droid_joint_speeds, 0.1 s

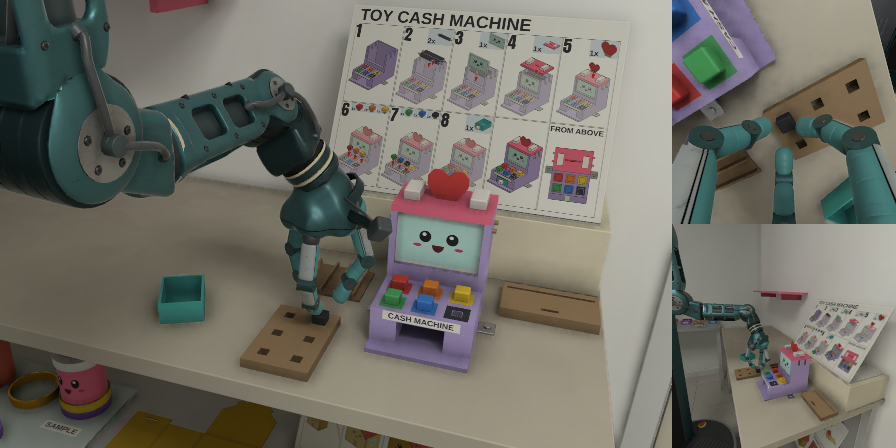R joints -33 -3 92 -34 -66 -119, 380 130 52, 0 0 -100, -94 33 0, 28, tips 0 -22 153, 19 11 152, -19 11 153. Torso joints 811. Base. Camera 31 -450 456, 49 77 -42, 85 -52 3

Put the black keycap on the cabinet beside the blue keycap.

[0.01, 0.01, -0.11, -0.02, 0.09, 0.06, 0.81, 0.000, 0.000, 0.000, 0.000, 0.000, 0.000, 0.000, 0.000, 0.000, 0.000, 0.000, 0.000, 0.00]
